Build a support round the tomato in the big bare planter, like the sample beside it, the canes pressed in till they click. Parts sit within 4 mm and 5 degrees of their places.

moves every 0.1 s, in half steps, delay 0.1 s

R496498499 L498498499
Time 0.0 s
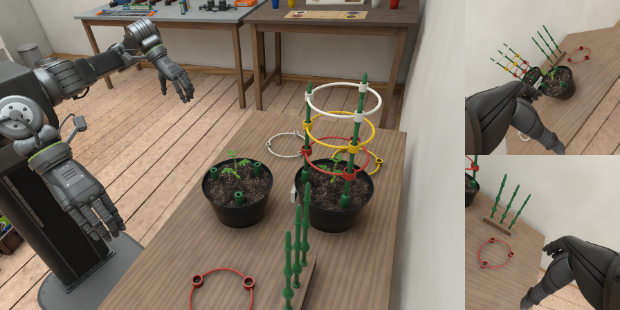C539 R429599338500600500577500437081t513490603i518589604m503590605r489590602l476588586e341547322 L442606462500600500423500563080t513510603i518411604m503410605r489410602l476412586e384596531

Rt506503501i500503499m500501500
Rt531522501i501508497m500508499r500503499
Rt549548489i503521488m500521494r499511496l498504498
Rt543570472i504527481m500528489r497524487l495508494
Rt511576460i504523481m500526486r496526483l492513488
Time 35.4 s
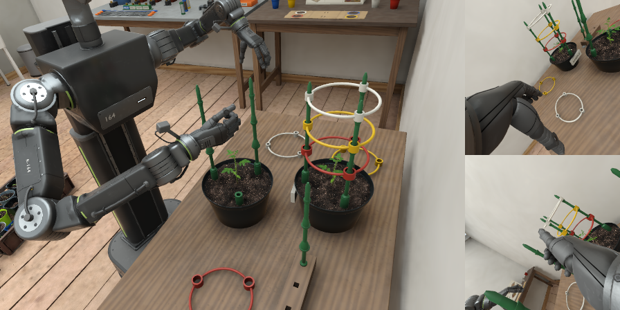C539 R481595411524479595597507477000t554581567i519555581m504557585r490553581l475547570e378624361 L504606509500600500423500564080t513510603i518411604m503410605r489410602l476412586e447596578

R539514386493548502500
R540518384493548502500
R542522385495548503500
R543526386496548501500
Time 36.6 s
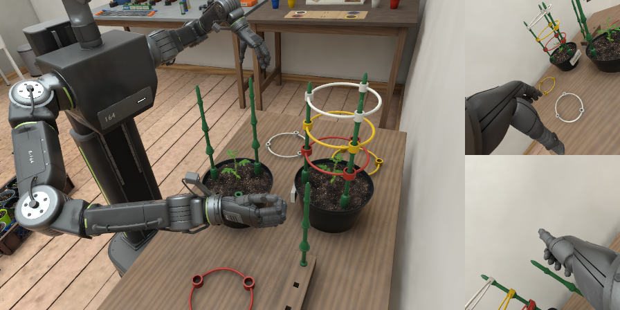C539 R510610354587483547548503412000t554581567i519555581m504557585r490553581l475547570e388615359 L504606509500600500423500564080t513510603i518411604m503410605r489410602l476412586e447596578

R565546477504538493500
R552532500504530495500
R536518512503522497500
R518508511
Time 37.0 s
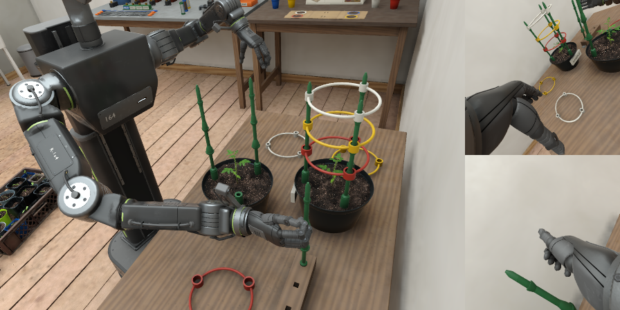C539 R522618347594478526528503404000t554581567i519555581m504557585r490553581l475547570e403619370 L504606509500600500423500564080t513510603i518411604m503410605r489410602l476412586e447596578

hold
R499500502
hold
hold
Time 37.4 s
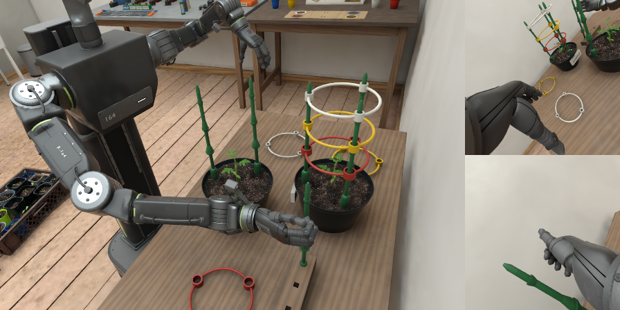C539 R525620348595478521522504403000t554581567i519555581m504557585r490553581l475547570e406620374 L504606509500600500423500564080t513510603i518411604m503410605r489410602l476412586e447596578

hold
hold
hold
R498496501
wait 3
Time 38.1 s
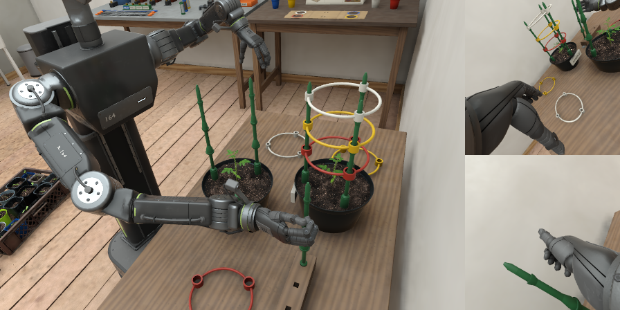C539 R525619349595478521522504403000t554581567i519555581m504557585r490553581l475547570e406620374 L504606509500600500423500564080t513510603i518411604m503410605r489410602l476412586e447596578

R506498514
R517498528
R524498540
R527496543
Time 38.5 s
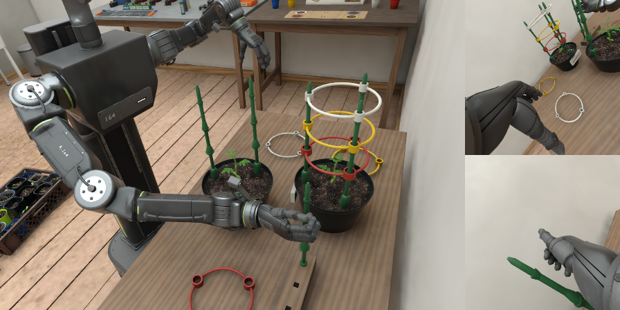C539 R527620351595478521522504403000t554581567i519555581m504557585r490553581l475547570e408620375 L504606509500600500423500564080t513510603i518411604m503410605r489410602l476412586e447596578

R524496540e529492523
R522498533
R512498522
hold
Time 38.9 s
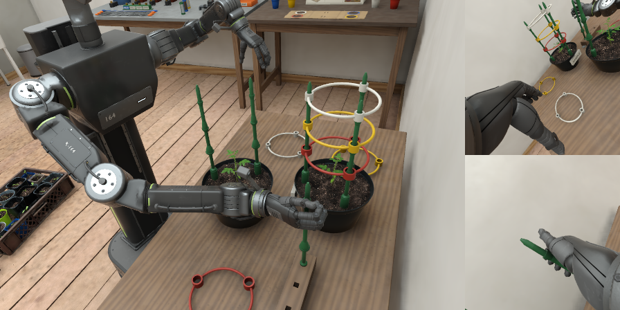C539 R532619358595477521522504403000t554581567i519555581m504557585r490553581l475547570e412619379 L504606509500600500423500564080t513510603i518411604m503410605r489410602l476412586e447596578

hold
R498498501
hold
Ri500496495m500495495r500495495l500497496
Ri500493492m500492491r500493491l500495492
Ri500494492m500493491r500493491
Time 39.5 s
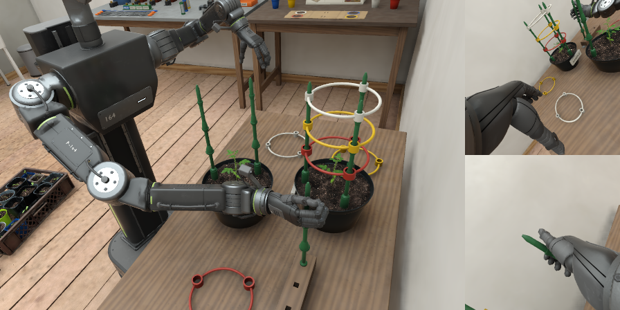C539 R532619359595478521522504403000t554581567i519554580m504556584r490552580l475547569e413619380 L504606509500600500423500564080t513510603i518411604m503410605r489410602l476412586e447596578

Ri500495492m500494491r500495491l501496492
Ri500495491m500495490r500495491l501497492
Ri500495491m500494490r500495490l500497492
Ri500495491m500495490r500495490l500497492
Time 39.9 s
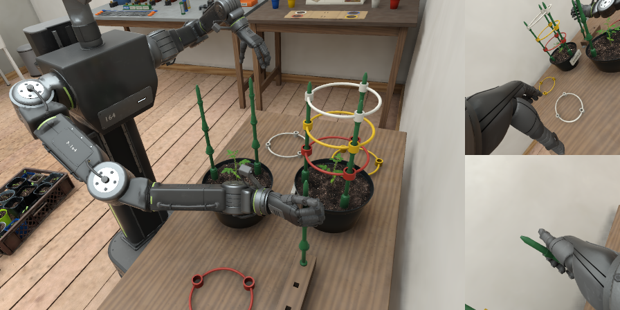C539 R532619359595478521522504403000t554581567i519547570m504548574r490544569l476541560e413619380 L504606509500600500423500564080t513510603i518411604m503410605r489410602l476412586e447596578

Rm500496492r500497492l500497494
Ri501500500m501500500r500501500l500500501
Ri500500499m500500499r500501500l500500501
Rm500500499r500500499l500501500
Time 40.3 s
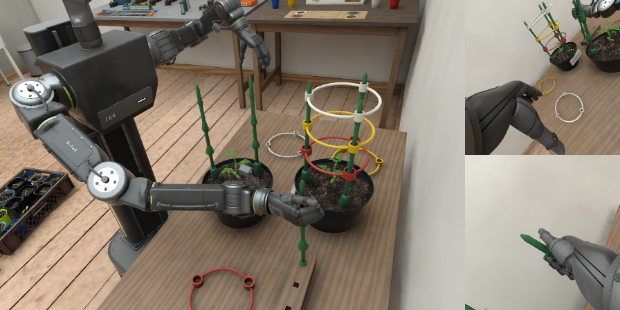C539 R532619359595477521522504403000t554581567i519542562m504542562r490539558l476538551e413619380 L504606509500600500423500564080t513510603i518411604m503410605r489410602l476412586e447596578

Rm500500498r500500499l500500499
R496494499m500500498r500500499
R498476499r500500499
R498454499i500499498m500500498r500500498l500500499
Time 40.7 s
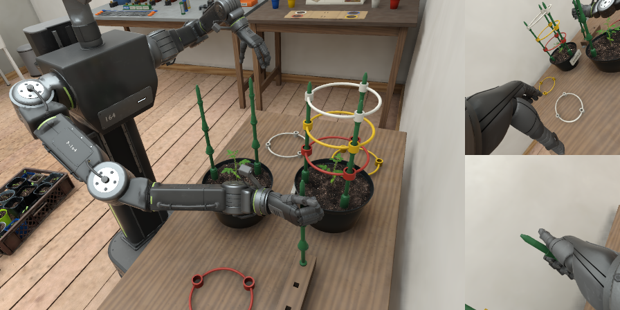C539 R532619359595478521522504403000t554581567i519542563m504542561r490540558l476538552e413619380 L504606509500600500423500564080t513510603i518411604m503410605r489410602l476412586e447596578

R498434501m500500498
R496424501500496500500m500500498r500500498
R493414502500484500500i500499498m500500498l500500499
R489406509500472500500m500500498r500500498
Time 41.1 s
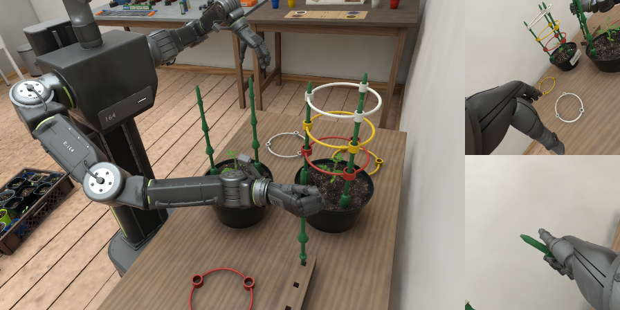C539 R532612359595477521522504403000t554581567i519541562m504542560r490540556l476538551e412617378 L504606509500600500423500564080t513510603i518411604m503410605r489410602l476412586e447596578

R482404513500462500500i500500498m500500498
R475410520499456502500i500500497m500500498r500500498l500500499
R468420524499454502500m500500498
R463426527500452500500
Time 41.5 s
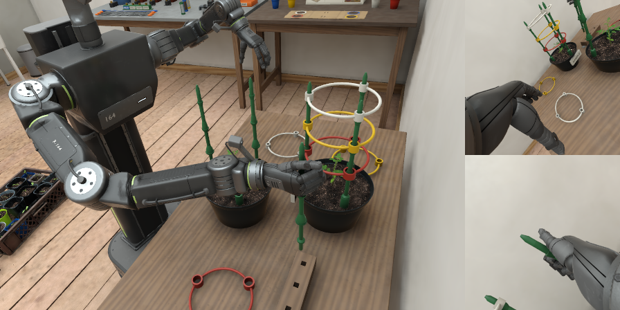C539 R530595362589478539541504409000t554581567i518541561m504542559r490539555l476538550e408609369 L504606509500600500423500564080t513510603i518411604m503410605r489410602l476412586e447596578

R457434533500452500500m500500498r500500498l500500499
R449438539500452500500
R441442547499452502500m500500498e461478468
R431448557499452502500i500500498l500500499e458486471
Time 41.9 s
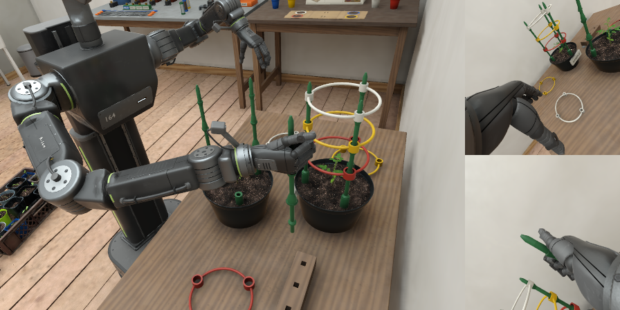C539 R523583368575478562564505423000t554581567i518540561m504541558r490539554l476538549e402602361 L504606509500600500423500564080t513510603i518411604m503410605r489410602l476412586e447596578

R424452570499454502500m500500498r500500498
R417456580499456502500
R412462587500460500500
R413468593500464500500m500500498l500500499
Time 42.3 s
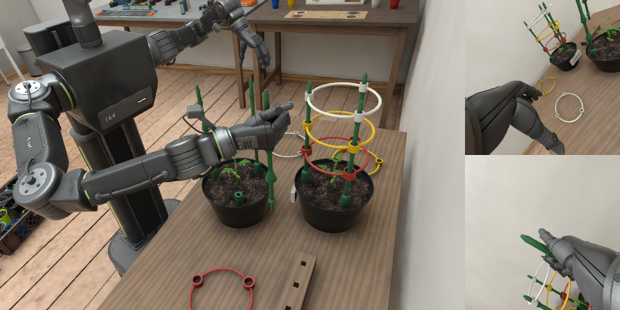C539 R513575378559479578580505441000t554581567i518540561m504541558r490538553l476538549e394599356 L504606509500600500423500564080t513510603i518411604m503410605r489410602l476412586e447596578

R416476595500468500500
R421482592500470500500
R434494579500474500500m500500497
R448504564500478500500r500500498
